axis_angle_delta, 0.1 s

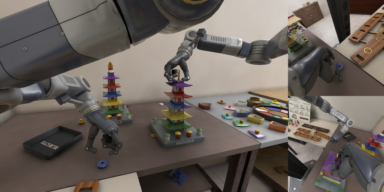R 353 36 227, -50 0 -87, 0 100 0, 15, tips 17 26 107, 17 66 108, 6 45 63, -10 43 56, -22 42 51. L 252 341 33, -31 15 -94, 42 91 1, 24, tips 16 -20 106, 17 -74 107, 7 -43 74, -10 -40 66, -21 -39 59. Camera -125 319 334, 92 -27 -29, -28 -96 1

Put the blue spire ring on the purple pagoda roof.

right position: 0.0 0.0 -0.1; gripper: 0.0; thumb: 0.0 1.1 -0.5; index: 0.2 -1.3 -0.6; middle: 0.0 0.0 0.0; ring: 0.0 0.0 0.0; little: 0.0 0.0 0.0
left position: 0.0 0.0 -0.3; gripper: 2.6; thumb: 0.0 0.2 0.0; index: 0.0 -0.2 0.1; middle: 0.0 0.0 0.0; ring: 0.0 0.0 0.0; little: 0.0 0.0 0.1
